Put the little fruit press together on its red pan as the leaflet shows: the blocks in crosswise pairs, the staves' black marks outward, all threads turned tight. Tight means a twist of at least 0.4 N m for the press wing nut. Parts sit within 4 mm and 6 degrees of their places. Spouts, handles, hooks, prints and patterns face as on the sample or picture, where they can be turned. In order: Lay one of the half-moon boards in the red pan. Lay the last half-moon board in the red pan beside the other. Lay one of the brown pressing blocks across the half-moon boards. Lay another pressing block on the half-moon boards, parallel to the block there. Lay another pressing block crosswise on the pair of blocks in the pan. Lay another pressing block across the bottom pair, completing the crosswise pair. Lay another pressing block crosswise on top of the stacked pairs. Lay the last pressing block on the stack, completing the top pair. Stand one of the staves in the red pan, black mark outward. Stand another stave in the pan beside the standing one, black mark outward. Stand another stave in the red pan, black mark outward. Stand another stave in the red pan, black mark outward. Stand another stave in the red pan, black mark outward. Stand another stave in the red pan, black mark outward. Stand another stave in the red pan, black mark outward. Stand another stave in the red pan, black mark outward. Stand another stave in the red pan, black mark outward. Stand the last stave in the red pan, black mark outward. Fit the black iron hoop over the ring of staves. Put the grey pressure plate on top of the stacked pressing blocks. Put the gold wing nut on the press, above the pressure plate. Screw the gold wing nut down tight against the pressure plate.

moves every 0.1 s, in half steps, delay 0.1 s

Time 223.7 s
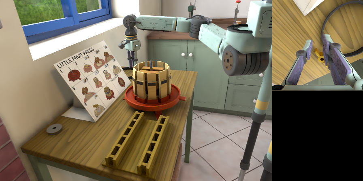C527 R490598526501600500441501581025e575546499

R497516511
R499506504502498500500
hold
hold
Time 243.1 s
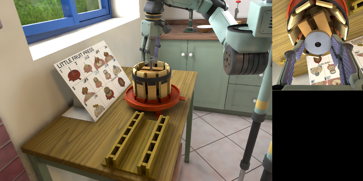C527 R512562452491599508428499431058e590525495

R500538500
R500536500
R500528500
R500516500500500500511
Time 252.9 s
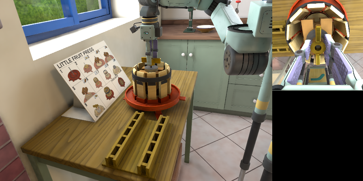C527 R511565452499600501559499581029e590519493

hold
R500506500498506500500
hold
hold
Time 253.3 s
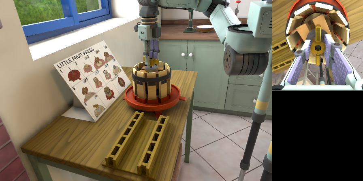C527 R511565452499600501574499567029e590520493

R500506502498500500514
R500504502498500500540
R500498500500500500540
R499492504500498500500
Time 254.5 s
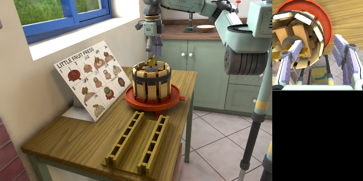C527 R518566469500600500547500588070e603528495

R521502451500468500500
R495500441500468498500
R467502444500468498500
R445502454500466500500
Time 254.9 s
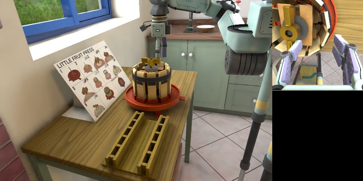C527 R521566459500600500525500597070e598528495

R433502480500468500500
R427500504500468500500
R433500529498468500500e449506501
R448502548499468502500e481492497
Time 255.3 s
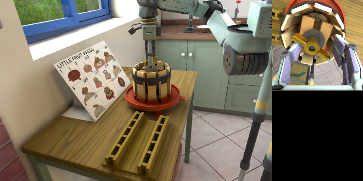C527 R507566456501600500502500600070e583528496

R476502560500468502500e508496500
R501500562502470501500e524508504
R525500549500468502500e540506502
R542500528500468502500e557494498
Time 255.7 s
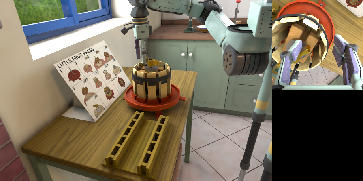C527 R503567467500600500479500598070e587529496

R551500499500468500500e553494497
R549502473500468500500
R531502451500468500500
R511502437502468500500
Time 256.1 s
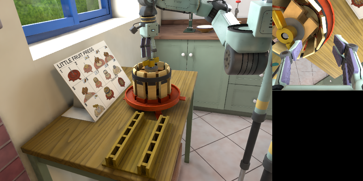C527 R513567466499600500457500590070e595529496

R484502430500468498500
R461502436500468498500
R440502458500468500500
R432500476500470500500
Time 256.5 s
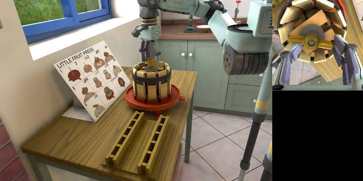C527 R509567453500600500437500578070e583528496

R454500491498482500500
R481500499
hold
hold
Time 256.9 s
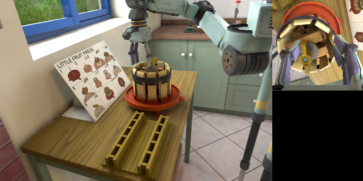C527 R501567451500600500429500570070e577528495

hold
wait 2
R500500502
hold
hold
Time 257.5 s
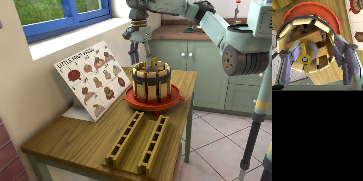C527 R501567452500600500429500570070e577528495

hold
R483500521500508500500
R470502545500516500500
R479502563502520500500
R503502567500522500500
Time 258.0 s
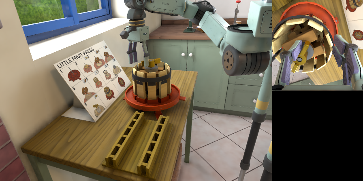C527 R497567457500600499434500575070e577528495

R530500562500522502500
R552500549500522502500
R566502522502520500500
R569502495501520498500
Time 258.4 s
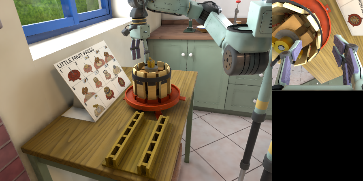C527 R504567469499600500447500585070e589530497

R559502471500520498500
R543500452500520500500
R516502442500522500500
R491502442500522500500
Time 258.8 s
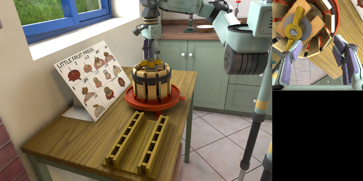C527 R515568462499600500460499592070e596527495

R466502455500522498500
R450502476498520499500
R445500502498520500500
R450500521500520502500
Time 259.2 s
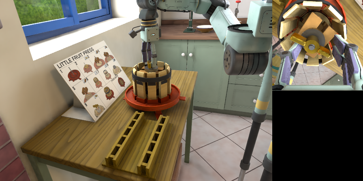C527 R508568454500600500475500597070e587522494

R471500522500512502500
R488500511
hold
hold
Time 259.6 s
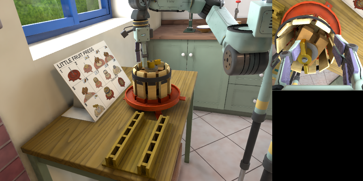C527 R503568458500600500482500598070e584522493

R510500489
R519502479500500500476
R530502474
R535500477500498500500
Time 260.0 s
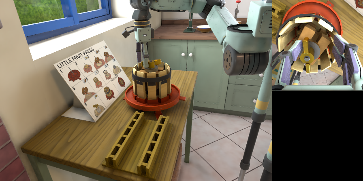C527 R505569455500600500482500598068e587521493

R533500483
R525500492
R514502497
hold
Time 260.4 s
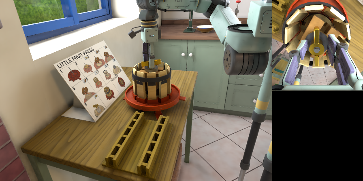C527 R511569452499600500481500598046e591521493

hold
R500500500500500498460
R500500500500500500460
R500500500500500500460
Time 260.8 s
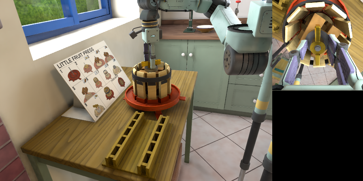C527 R511569452500600500481500598042e591521493

R500500500500500500462
hold
hold
hold
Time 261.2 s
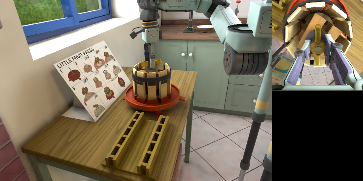C527 R511569452500600500481500598029e591521493

hold
R499500502500506500500
R499500502500542500500e500498498
R499500502500582500500e503492495
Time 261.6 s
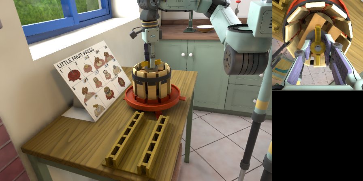C527 R511569452500600500485500599029e591521493

R499500502500604500500e500500500
R499500502500610500500e501494498
R499500502500610500500e500498500
R499500502500610500500e495508503
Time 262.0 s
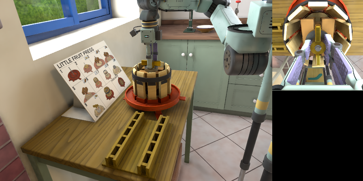C527 R511569452500600500554500584029e591520493

R499500502500610500500e499504502
R499500504500604500500e500504502
R499500504500568500500
R500500502500530500500
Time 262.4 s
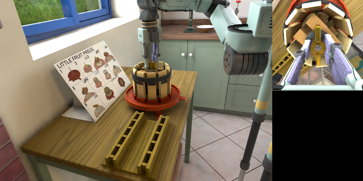C527 R511569452500600500596500528029e590521493

hold
hold
R500500500500540500500e501496498
R500500500500570500500e500500500
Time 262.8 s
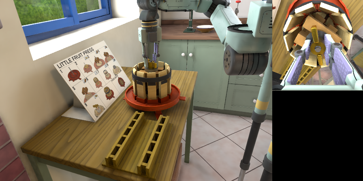C527 R511569452500600500598500521029e591521493

R500500500498558500500
R498500499498526500500
hold
hold
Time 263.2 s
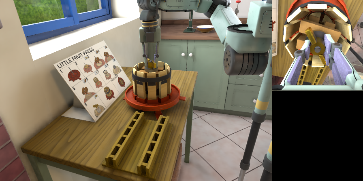C527 R511569452500600500600500492029e591521493

R498500499500502500519
R498500499500496500500
hold
R500496500
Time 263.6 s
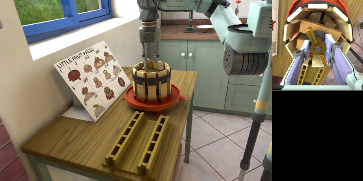C527 R511569452500600500600500495039e590521493

R500482500
R500466500
R501442504
R503424512e499478490
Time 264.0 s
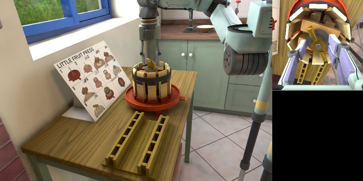C527 R511564452500600500600500494048e591518492

R503428522
R503442526
R502458524
R502472516
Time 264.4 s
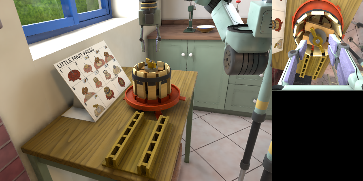C527 R512550457500600500600500494048e591515490

R502488510
R501496504
hold
hold
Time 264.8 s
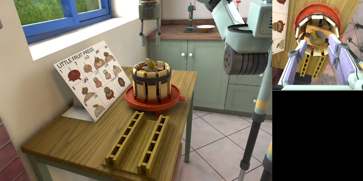C527 R512548458500600500600500494048e592515490

hold
hold
hold
hold
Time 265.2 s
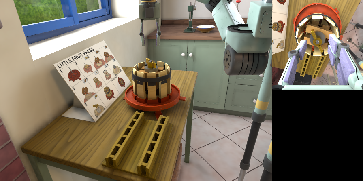C527 R512548458500600500600500494048e592514490

hold
hold
hold
hold
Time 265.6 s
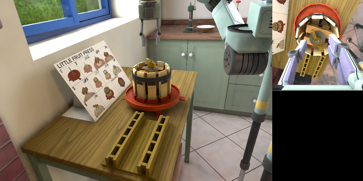C527 R512548458500600500600500494048e592514490

done
